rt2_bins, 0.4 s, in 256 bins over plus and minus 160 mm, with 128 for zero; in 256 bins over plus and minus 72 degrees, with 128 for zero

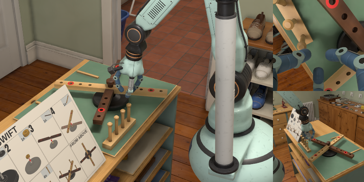R 346 31 997, 15 2 -99, 57 -82 7, 27, tips 0 -21 146, 18 10 145, -19 11 145. Base. Camera -315 1208 1863, 39 -74 -54, -88 -48 2

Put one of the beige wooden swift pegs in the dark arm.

0 109 140 127 125 128 146 198 128 128 128 128 128 128 129 128 128 128 128 128
